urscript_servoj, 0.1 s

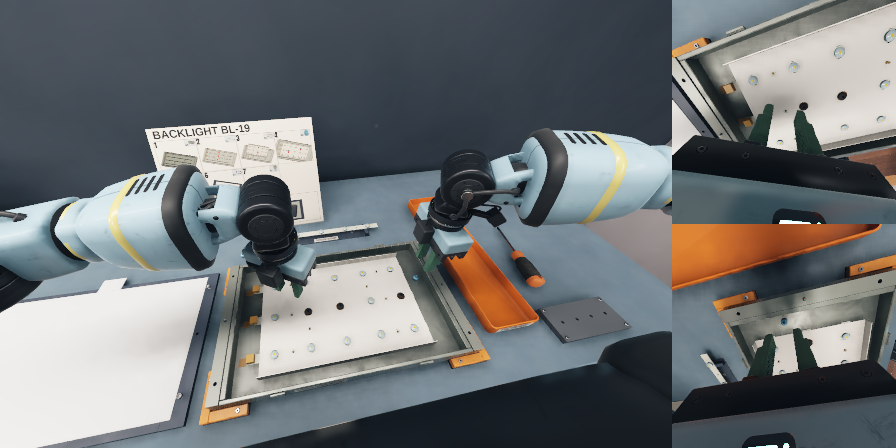R joints 131 55 -113 119 -86 77 -29, 436 -260 92, 1 1 -100, -100 0 -1, 26. L joints 112 21 -91 108 87 -89 57, 424 38 88, 1 0 -100, -51 -86 -1, 30. Torso joints 430. Base. Head -10 45. Camera 182 -14 492, 70 -13 -70, -18 -98 0
servoj([2.2842, 0.9655, -1.9720, 2.0735, -1.5047, 1.3436, -0.5071]) # right
rq_move(194) # right
servoj([1.9629, 0.3651, -1.5943, 1.8901, 1.5252, -1.5473, 0.9956]) # left
rq_move(185) # left
set_torso([0.430])
set_base([0.000, 0.000, 0.0000])
set_head([-0.1781, 0.7803])

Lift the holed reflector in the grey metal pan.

servoj([1.9559, 0.2884, -1.5906, 1.9424, 1.5271, -1.5558, 0.8450]) # left
